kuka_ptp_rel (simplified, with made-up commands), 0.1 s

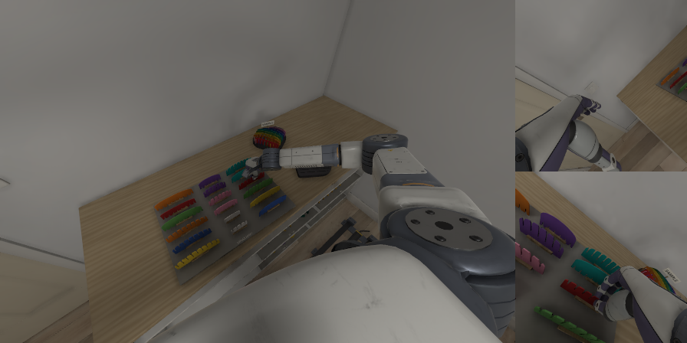R joints 59 52 -89 97 34 -45 59, 572 -236 50, -1 0 -100, 99 15 -1, 0, tips 15 42 123, 21 54 123, 4 54 125, -10 41 67, -21 38 63. L joints -51 79 97 111 93 -99 10, 357 513 489, 0 0 -100, -100 0 0, 96, tips 15 12 123, 21 -106 124, 4 -106 125, -13 -107 122, -28 -104 102. Torso joints 831. Base. Head -26 50. Camera 119 -34 688, 57 -28 -77, -44 -90 0

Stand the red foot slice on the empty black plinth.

R: PTP_REL {A1 0.26, A2 0.24, A3 0.11, A4 0.48, A5 0.30, A6 -0.36, A7 -0.14}
